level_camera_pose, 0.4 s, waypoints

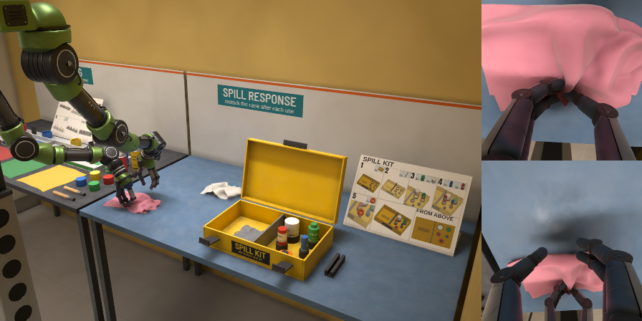R -448 855 1827, 0 100 0, 84 0 -54, 43, tips 0 -31 145, 12 30 147, -12 29 147. L -522 898 1713, 3 100 5, 84 0 -54, 0, tips 0 10 143, 12 -4 145, -12 -5 146. Base. Camera 1736, 0 38 93, 100 1 0
R388714707500600500584500446043t500500500i500500500m500500500 L369724678503600505584500446000t500500500i500500500m500500500 B500500500

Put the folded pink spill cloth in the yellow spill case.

R384716702499600499584500446043i500499500 L369724678514596522584500446000t500482491i500512494m500515493
